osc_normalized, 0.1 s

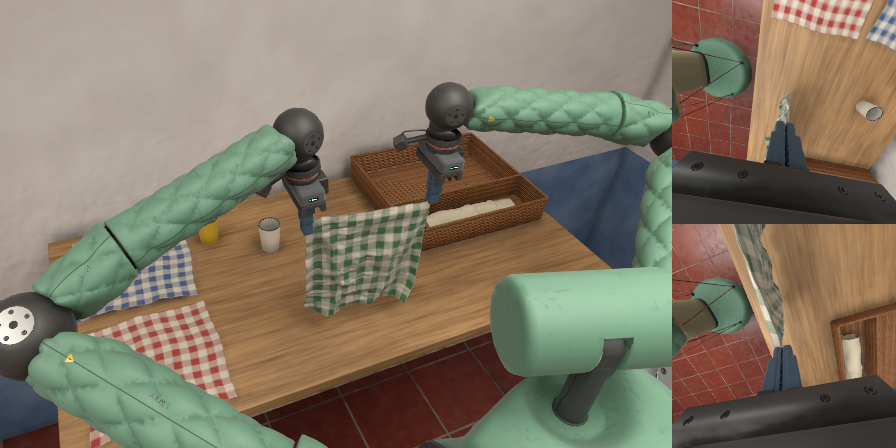R 584 -190 339, 0 1 -100, 99 -17 0, 1. L 613 91 338, -1 -8 -100, 99 -11 0, 2. Base. Camera -130 466 1019, 67 -40 -63, -48 -87 4

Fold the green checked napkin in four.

[0.000, 0.000, 0.000, 0.000, 0.000, 0.000, 0.97, 0.000, 0.000, 0.000, 0.000, 0.000, 0.000, 1.00, 0.000, 0.000, 0.000]
